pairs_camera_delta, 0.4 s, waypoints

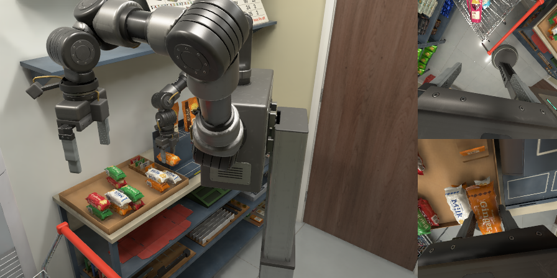R -193 91 1684, 0 90 44, 61 -35 71, 49. L -241 26 722, 0 89 45, 21 -44 87, 110. Base. Camera 1822, 0 -89 -45

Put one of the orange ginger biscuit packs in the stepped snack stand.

R: position x=+59 y=+22 z=-17 rotation rx=+0.1 ry=-12.4 rz=-6.2 grip=-25 | L: position x=+0 y=+0 z=+0 | base forward=+0 left=+0 turn_left=+0.0
